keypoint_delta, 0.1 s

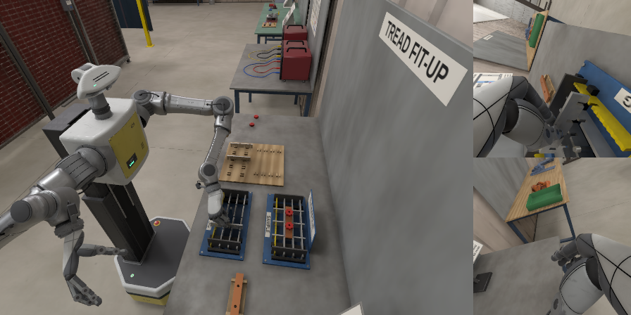R -348 644 282, 78 62 -10, -35 29 -89, 104, tips 9 -10 133, 25 112 135, 7 113 135, -11 113 131. L -67 888 596, 52 84 -16, 18 8 98, 0, tips 17 -44 134, 18 -58 136, 7 -48 68, -11 -47 60. Base. Camera 959, -2 66 75, 100 3 0

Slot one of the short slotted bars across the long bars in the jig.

R500500501500499499500499499 L500503501500500498500500498t503468484i507534482m500500500r500500500 B500500500
